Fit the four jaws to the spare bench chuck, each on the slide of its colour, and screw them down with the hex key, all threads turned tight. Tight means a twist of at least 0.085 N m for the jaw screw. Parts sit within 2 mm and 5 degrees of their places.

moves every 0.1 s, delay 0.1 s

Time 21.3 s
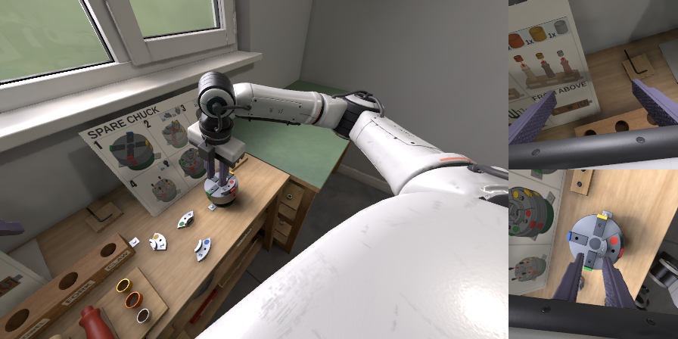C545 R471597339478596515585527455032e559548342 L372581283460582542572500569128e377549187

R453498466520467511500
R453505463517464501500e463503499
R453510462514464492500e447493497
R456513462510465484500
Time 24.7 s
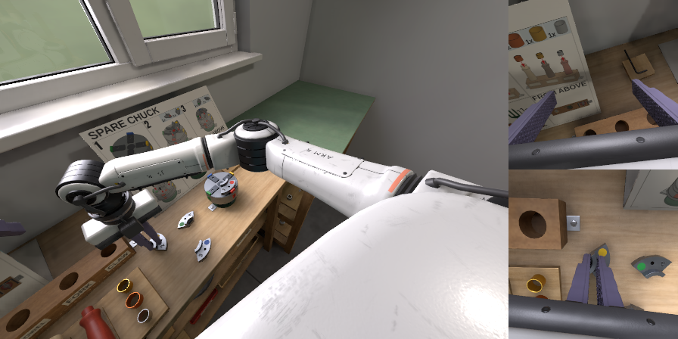C545 R431623303499600500570500571011e504551323 L372582283460582542572500569128e377549187

R505446512508498517500
R512448522511497523500
R519456530513497525500
R528467536513496522500
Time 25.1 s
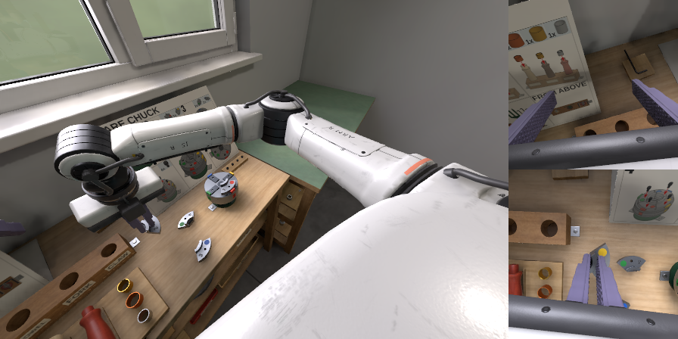C545 R433602309475596513567508573011e518542333 L372582283460582542572500569128e377549187

R536476541513496517500
R541485544512497507500
R545492545509498497500
R546499545501498487500
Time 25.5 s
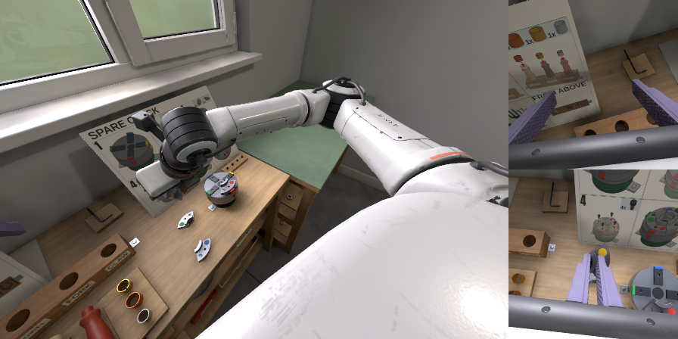C545 R448590326451582528561509579011e548540342 L372582283460582542573500569128e377549186

R548505544493498480500
R546509539485498474500
R541511531480498470500
R528512518483498475500
